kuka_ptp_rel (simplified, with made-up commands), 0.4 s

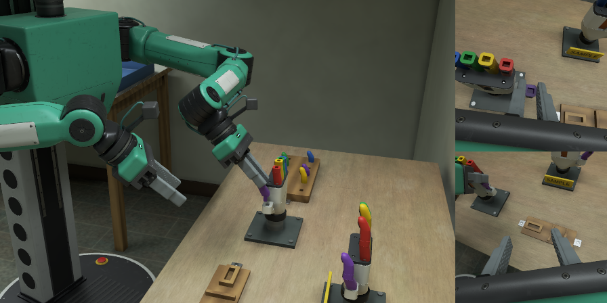R joints 87 65 -84 105 -86 49 -6, 663 -281 1006, 50 49 -71, 70 -71 0, 58. L joints 84 4 -87 79 -138 90 88, 727 -57 952, 64 17 -75, 25 -97 0, 16. Torso joints 583. Base. Camera 1161 -931 1431, -47 79 -39, 86 51 1

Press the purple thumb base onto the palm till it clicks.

L: PTP_REL {A1 -0.62, A2 -0.21, A3 -0.43, A4 -0.85, A5 -0.51, A6 -0.90, A7 0.00}
L: GRIP(0.0)
